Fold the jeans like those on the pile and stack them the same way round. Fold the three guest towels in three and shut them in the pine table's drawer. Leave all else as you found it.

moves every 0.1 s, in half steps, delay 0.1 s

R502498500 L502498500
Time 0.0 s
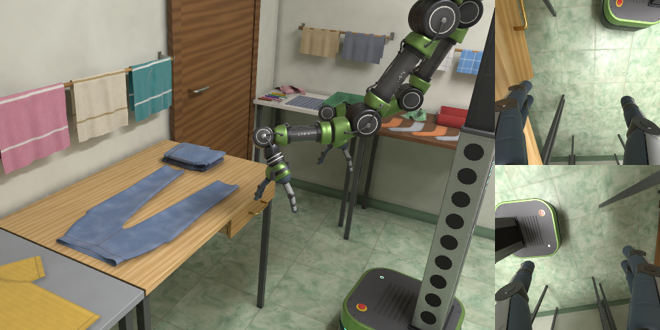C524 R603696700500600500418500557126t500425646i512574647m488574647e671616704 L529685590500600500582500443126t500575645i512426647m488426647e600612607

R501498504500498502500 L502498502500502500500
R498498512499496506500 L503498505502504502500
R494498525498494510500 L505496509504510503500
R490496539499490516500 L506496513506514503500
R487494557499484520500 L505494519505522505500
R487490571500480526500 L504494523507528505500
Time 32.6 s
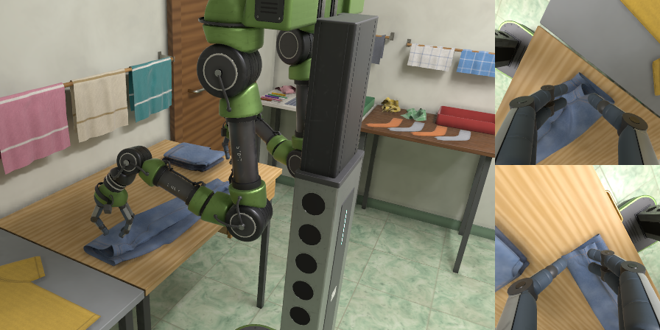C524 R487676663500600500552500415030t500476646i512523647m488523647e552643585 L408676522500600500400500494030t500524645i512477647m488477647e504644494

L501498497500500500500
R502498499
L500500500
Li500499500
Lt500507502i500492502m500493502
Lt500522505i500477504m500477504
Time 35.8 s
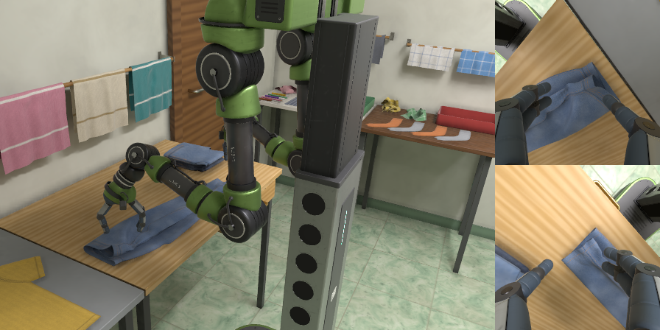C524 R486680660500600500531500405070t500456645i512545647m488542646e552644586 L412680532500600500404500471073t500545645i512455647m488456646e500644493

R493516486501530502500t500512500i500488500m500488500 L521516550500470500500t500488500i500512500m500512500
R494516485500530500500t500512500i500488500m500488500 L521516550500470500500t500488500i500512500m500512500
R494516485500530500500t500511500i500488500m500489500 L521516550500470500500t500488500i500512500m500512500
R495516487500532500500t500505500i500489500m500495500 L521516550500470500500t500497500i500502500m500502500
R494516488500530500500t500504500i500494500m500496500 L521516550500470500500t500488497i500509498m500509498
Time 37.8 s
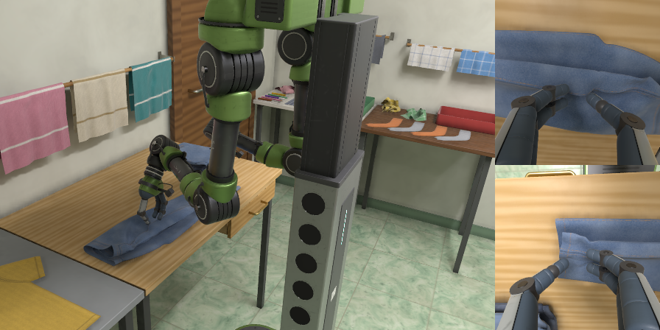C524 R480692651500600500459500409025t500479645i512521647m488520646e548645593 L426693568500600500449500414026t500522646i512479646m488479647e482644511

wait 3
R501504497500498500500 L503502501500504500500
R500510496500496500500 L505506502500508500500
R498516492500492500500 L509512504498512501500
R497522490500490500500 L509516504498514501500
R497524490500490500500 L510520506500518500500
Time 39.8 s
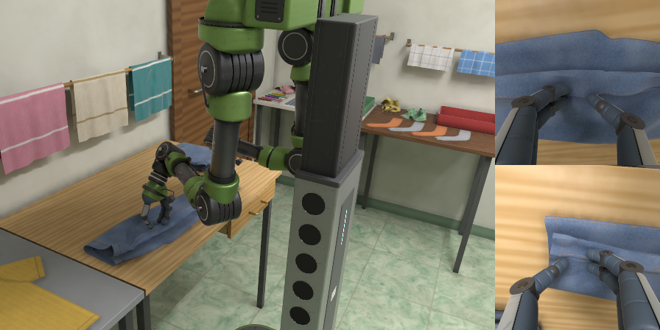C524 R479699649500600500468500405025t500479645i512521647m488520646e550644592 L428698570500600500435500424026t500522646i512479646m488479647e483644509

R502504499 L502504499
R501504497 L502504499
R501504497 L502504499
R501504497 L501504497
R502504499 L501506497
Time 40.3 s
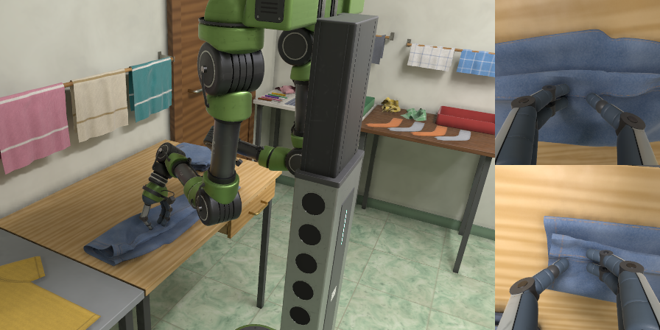C524 R479700649500600500468500405025t500479645i512521647m488520646e550644592 L428699570500600500435500424026t500522646i512479646m488479647e483644509

R502504499
R502506499 L502506499
Rt500504499i500496499m500497499 Lt500496498i500503499m500503499
R500504500t500513495i500489497m500490497 L502506499t500486495i500510497m500510497
Rt500521491i500483494m500484494 Lt500479491i500516494m500517494
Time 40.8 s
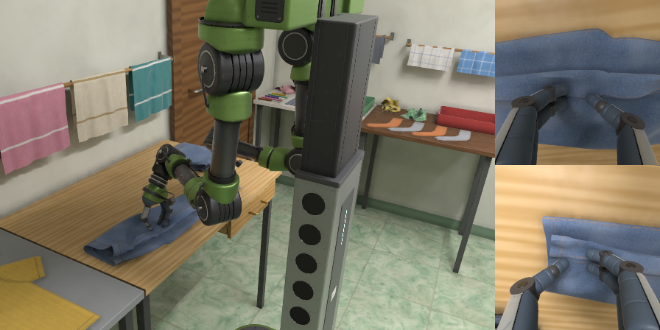C524 R479701649500600500468500405022t500480645i512520646m488519646e550644592 L428701570500600500435500424022t500520645i512481646m488480646e483644509

R500502500t500520491i500484494m500484494 L500504500t500479491i500517494m500517494
Rt500509496i500491497m500491497 Lt500489496i500510497m500510497
R502500499t500499502i500499501m500499501 L500502500t500500502i500502501m500502501
R501502497t500495505i500503503m500502503 L502502499t500504504i500498502m500498502
Rt500494505i500504503m500503503 L501504497t500505504i500498502m500497502
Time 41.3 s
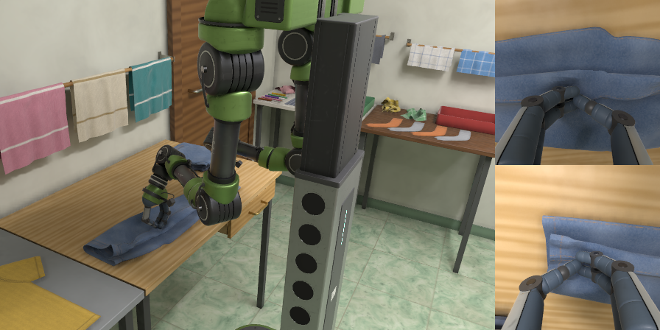C524 R479702649500600500468500405000t500496639i512506643m488507642e550644592 L428701570500600499435500424000t500503639i512494643m488494643e483644510

Rt500495504m500503502 L501504497t500505503i500497502m500497502
Rt500496502m500503502 L501506497t500505503i500497502m500497502
R502502499t500497502i500503502 Li500497502m500497502
Rt500497502 L502504499t500505502i500496502
R502504499t500497502 Lt500505502
Lm500496502
Rt500496501m500503501
R502502499t500494502i500505502m500505502 L502502499t500507503i500494503m500494502
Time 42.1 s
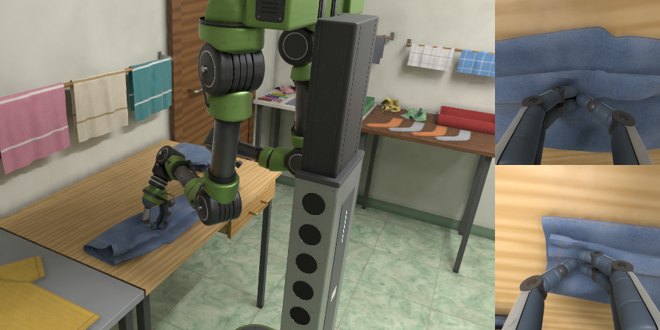C524 R479702649500600501468501405000t500492644i512508645m488508645e550644592 L428702570500600500435500424000t500507642i512493644m488492644e483644510

Rt500492502i500507502m500506502 Lt500509503i500492503m500493502
Rm500507502 Lt500509503m500492502
Rt500492502i500508502m500507502 Lt500510503i500491502m500492502
Rt500492502i500508502m500508502 Lt500510503i500491502m500492502
Rt500491502i500509502m500508502 Lt500511503i500490502m500493502
Ri500508502m500508502 Lt500511503i500491502m500493502
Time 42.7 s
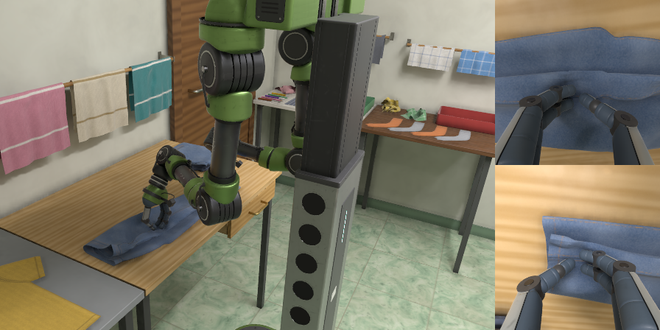C524 R479702649500600501468500405007t500487644i512512645m488512645e550644592 L428702570500600500435500424007t500511644i512488645m488487646e483644510

Rt500501499i500500501m500500501 L501504497t500501501i500499501m500500501
R501502497t500512495i500491497m500491497 Lt500490496i500509497m500508497
Rt500521490i500484494m500484494 Lt500481491i500517494m500516494
Rt500524487i500481491m500481491 L501502497t500478488i500519492m500518492
Rt500517491i500486493 Lt500484491i500515494m500515494
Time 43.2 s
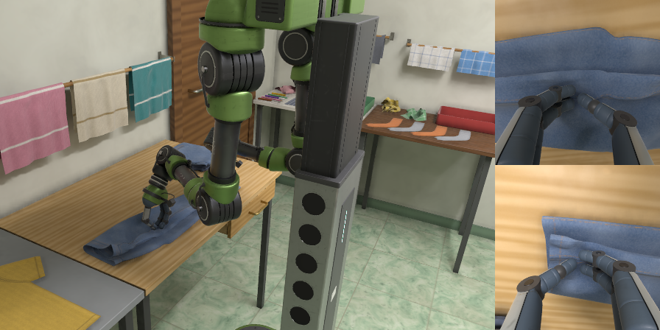C524 R479702649500600500468500405000t500494641i512507644m488507644e550644592 L428702570500600500435500424000t500505641i512492644m488492644e483644510

R502500499i500488495m500487494 L502500499i500512495
R502502499t500512494 L502502499t500489495i500511496
Lt500491496i500509496m500509496
Rt500511495i500490496m500488495 L500504500t500492497i500508497m500508497
Rt500509496i500491496m500489496 Lt500494498i500506498m500506498
R502504499t500507497i500493497m500491496 Lt500496499i500504499m500504499
Rt500505498i500494498m500492497 L501502497t500498500i500503500m500502500
Rt500512494i500488495m500487494 Lt500491496i500508497m500508497
R502502499t500514492i500487493m500485493 L502504499t500484490i500514493m500514493
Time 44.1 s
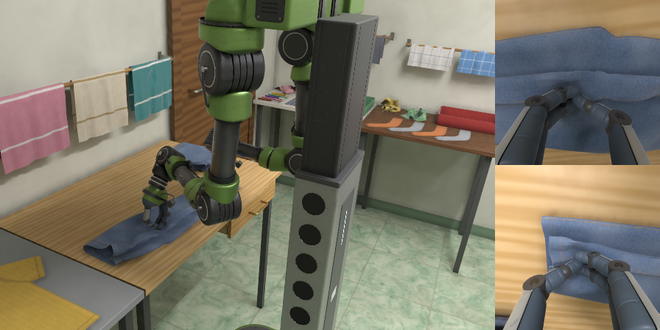C524 R479702649500600501468500405000t500499640i512503644m488505644e550644592 L428702570500600500435500424000t500502641i512496644m488496644e483644510

Rt500515491i500486492 L502504499t500483489i500515492m500515492
Rt500515491i500486493m500484492 Lt500484490
hold
Lm500514493
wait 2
R502500499 L501498497
R504496498 L503492496500502500500
R505490497 L504486495
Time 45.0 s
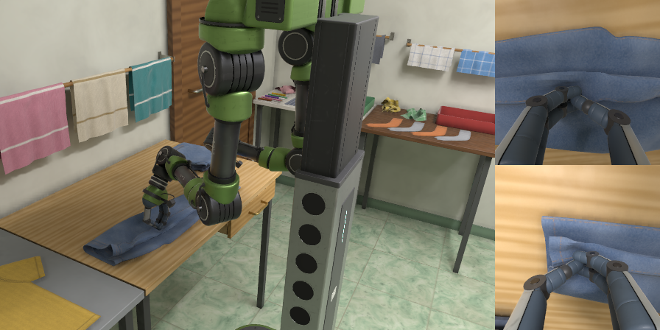C524 R479702649500600500468500405000t500500640i512502644m488504644e550644592 L428702570500600500435500424000t500499640i512497643m488497643e483644510

R505486497 L506480495500504500500
R507482496499498498500 L509476495
R507480496 L511474494500504500500
R506478495 L509474495500504500500
R506478495 L508476494500504500500
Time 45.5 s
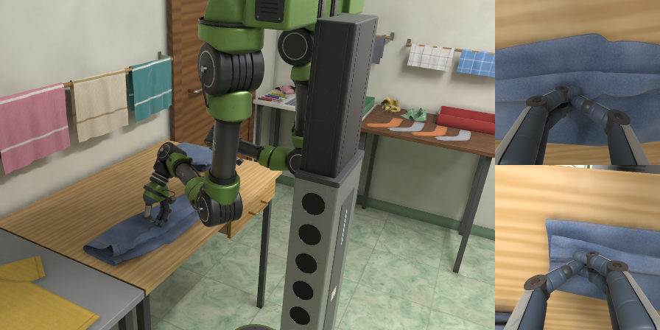C524 R480699649500600500468500405000t500500640i512502644m488503644e551644592 L429698570500600500433500425000t500499640i512497643m488498643e484644508

R504482495 L506480495
L504486495500502500500
hold
R502496499
Lt500486492i500514493
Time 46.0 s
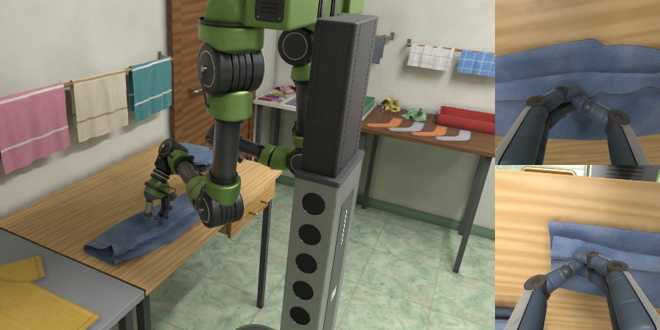C524 R481696648501600500469500405000t500500640i512502644m488503644e552644592 L430695569500600500432500427000t500499640i512497643m488498643e485645507

Lt500492496i500509496m500508496
Rt500512493i500489494m500488494 Lt500496498i500505498m500504498
R498498496t500490506i500511505m500511505 L499498498t500518508i500483507m500483507
R495496496t500454512i500544509m500549508 L496498497t500553511i500459509m500459509
R492494493500502500500t500431507i500567503m500561505 L493496495t500567507i500433503m500433503
R488492490t500443502m500549500 L488494495t500555498i500446498
R485490488500504500500t500462494i500536494m500534494 L486494494t500533493i500464493m500464493
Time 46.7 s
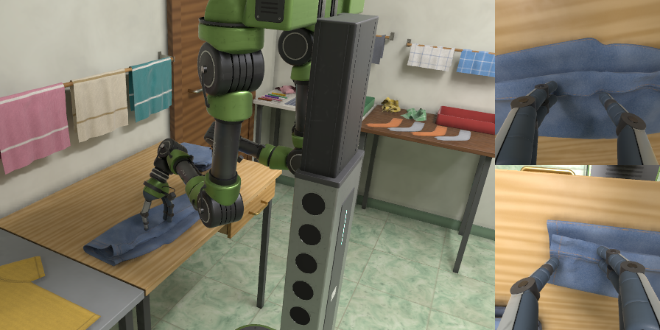C524 R480696648501600500468500405083t500450652i512550653m488550653e551644592 L429695569500600500432500427088t500553652i512448653m488448653e485645507

R481490485500504500500m500518495 L483494493i500486495m500486495
R478490484500506500500t500492497 L480494492
R476490483i500502499 L478494493
R476492483500506500500 L478494493500498500500
R476492483 L478496493
